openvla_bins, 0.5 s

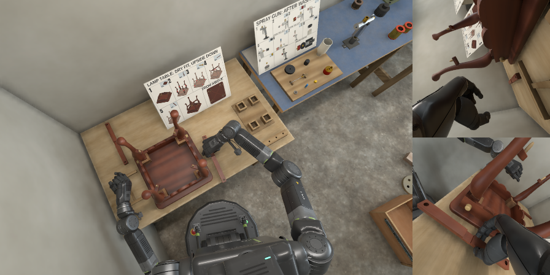R 26 81 1177, -1 31 95, -89 42 -15, 16, tips 15 28 124, 24 60 126, 7 59 126, -10 40 61, -21 40 55. L -427 192 1041, -79 -45 40, -51 86 -3, 20, tips 15 -22 124, 15 -72 125, 7 -43 74, -10 -41 66, -21 -39 59. Base. Camera 1181, 0 -31 -95

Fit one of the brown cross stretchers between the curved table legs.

128 121 107 128 128 128 3 128 128 128 128 128 128 128 128 128 128 128 126 128 128 126 128 128 128 128 128 128 53 128 128 128 128 128 128 128 128 128 128 128 128 128 128 128 128 128 128
